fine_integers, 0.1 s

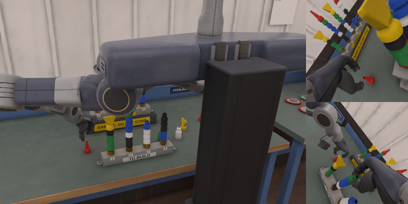R 423 97 1087, 14 1 -99, 86 50 12, 12, tips 16 30 124, 25 57 126, 6 59 125, -10 43 56, -22 42 51. L 526 264 939, 19 4 -98, -78 61 -12, 38, tips 15 -20 124, 24 -73 125, 7 -73 125, -10 -40 66, -22 -39 59. Base. Camera -546 363 1555, 86 -33 -40, -35 -94 2
42293,9689,108742,15171,26197,1169,1217,1561,3046,12420,2452,5669,12607,611,5858,12479,-971,4314,5573,-2194,4160,5102,52635,26356,93913,-13052,26515,-710,3826,1523,-1986,12389,2385,-7326,12520,650,-7297,12494,-999,-3991,6612,-2161,-3943,5940,0,0,0

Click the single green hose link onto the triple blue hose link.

42140,9379,106694,15191,26265,881,0,1800,5021,11801,2183,4571,12209,563,4841,12035,-980,4338,5556,-2152,4132,5151,52744,26368,93833,-13055,26533,-700,3841,1514,-1958,12385,2402,-7399,12522,653,-7292,12497,-1002,-3984,6613,-2133,-3953,5853,-4,-7,1
